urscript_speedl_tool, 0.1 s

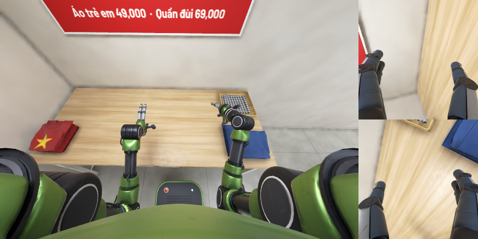R 255 629 449, 0 86 51, 50 44 -74, 126, tips 0 -75 146, 12 74 146, -12 74 147. L -216 634 432, -1 34 94, 0 94 -34, 126, tips 0 75 146, 12 -74 147, -12 -74 147. Base. Head 0 57. Camera 1685, 0 84 54, 100 0 0

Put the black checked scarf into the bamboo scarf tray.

speedl(in_tool([-0.004, 0.001, 0.005, 0.00, 0.00, 0.00]), a=5) # right
rq_move(0) # right
set_thumb([0.000, 0.000, 0.000]) # right
set_index([0.000, 0.000, 0.000]) # right
set_middle([0.000, 0.000, 0.000]) # right
speedl(in_tool([0.000, 0.000, 0.000, 0.00, 0.00, 0.00]), a=5) # left
rq_move(0) # left
set_thumb([0.000, 0.000, 0.000]) # left
set_index([0.000, 0.000, 0.000]) # left
set_middle([0.000, 0.000, 0.000]) # left
set_base([-0.094, 0.156, 0.00])
set_head([0.00, 0.00])
